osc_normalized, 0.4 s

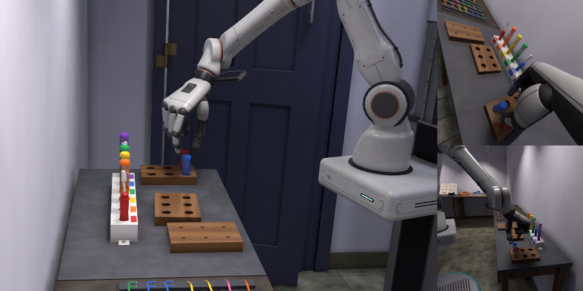R 491 -324 109, 1 1 -100, 92 39 1, 27, tips 22 33 176, 22 100 178, 9 61 105, -14 57 94, -30 55 85. Base. Camera 1148 1167 588, -43 -86 -28, -90 44 6

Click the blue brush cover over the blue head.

[0.001, -0.008, -0.174, 0.000, 0.000, 0.000, 0.74, 0.000, 0.035, 0.000, 0.002, -0.048, 0.001, 0.000, 0.000, 0.000, 0.000, 0.000, 0.000, 0.000, 0.000, 0.000, 0.000, 0.000, 0.000]
